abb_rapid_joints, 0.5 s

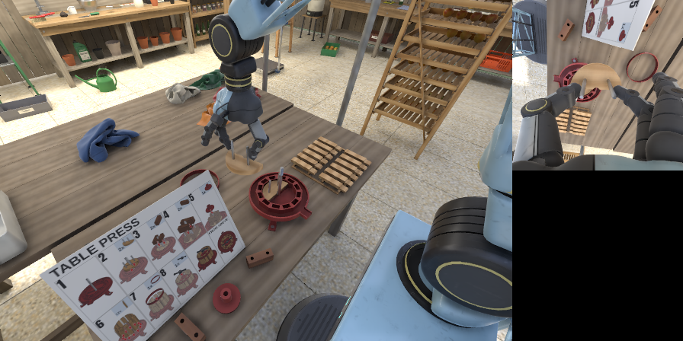R joints -1 11 -1 119 0 49 -9, 582 4 334, 1 0 -100, 99 16 1, 55, tips 0 -41 176, 30 101 174, 0 38 178, -30 101 174. Torso joints 554. Camera 219 372 744, 46 -55 -70, -76 -65 2
MoveAbsJ [-1.4,11.2,-1.2,118.9,0.5,49.5,-9.2], vmax, fine, tool0;
g_MoveTo 55.4;
Set_thumb [0.0,-40.8,175.6];
Set_index [30.3,101.0,173.7];
Set_middle [0.0,37.9,178.1];
Set_ring [-30.3,101.0,173.7];
Set_torso [553.7];

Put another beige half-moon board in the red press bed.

MoveAbsJ [9.0,9.7,0.9,129.8,0.9,40.3,-54.9], vmax, fine, tool0;
g_MoveTo 40.7;
Set_thumb [0.0,-35.7,174.7];
Set_index [30.3,100.9,173.8];
Set_middle [0.0,30.8,176.7];
Set_ring [-30.3,100.9,173.8];
